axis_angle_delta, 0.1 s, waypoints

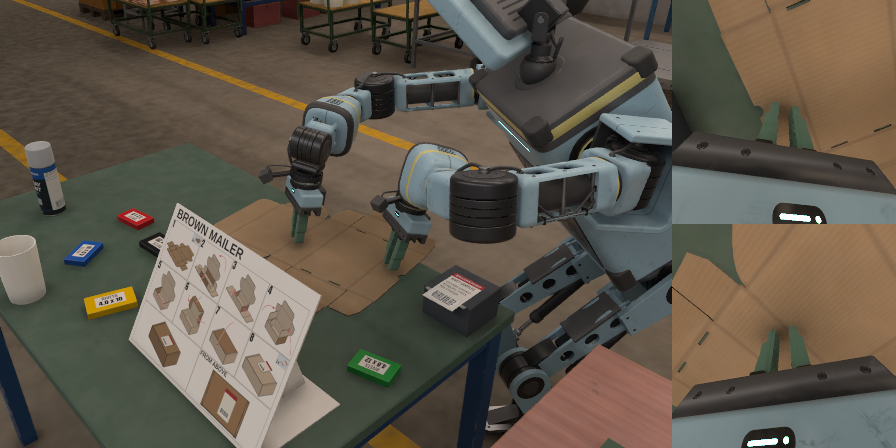R 634 -38 19, 16 4 -99, 21 -98 0, 15. L 452 97 20, 27 6 -96, 20 -98 0, 15. Base. Camera 712 1143 727, -12 -86 -50, -99 14 0

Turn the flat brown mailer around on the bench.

right position: -1.2 1.3 1.1; rotation: -0.16 -0.89 0.42 0.4
left position: 2.4 1.9 1.4; rotation: -0.28 0.17 0.95 0.4; gripper: 2.2
base: 0.0 0.0 0.0
